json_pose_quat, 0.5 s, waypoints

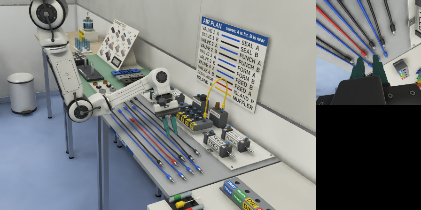R 618 -337 951, -11 -43 -89, 71 -67 23, 20. Base. Camera -377 -982 1615, 73 53 -42, 61 -79 5
{"arm": {"position": [0.618, -0.337, 0.951], "rotation": [0.184, 0.903, 0.364, -0.137], "gripper": 0.020}, "base": [0.000, 0.000, 0.000]}

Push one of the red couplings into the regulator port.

{"arm": {"position": [0.586, -0.354, 0.913], "rotation": [0.193, 0.786, 0.506, -0.298]}}
